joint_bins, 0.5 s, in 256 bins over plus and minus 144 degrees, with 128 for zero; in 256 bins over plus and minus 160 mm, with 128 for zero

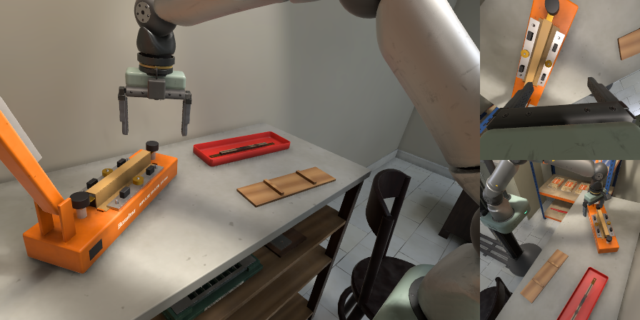R joints -9 40 11 71 -7 70 49, 641 165 212, 0 0 -100, -49 -87 0, 110. Torso joints 547. Base. Camera 107 484 465, 59 -67 -45, -70 -71 13

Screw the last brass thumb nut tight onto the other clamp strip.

128 128 128 129 128 128 127 255 128 128 128 128
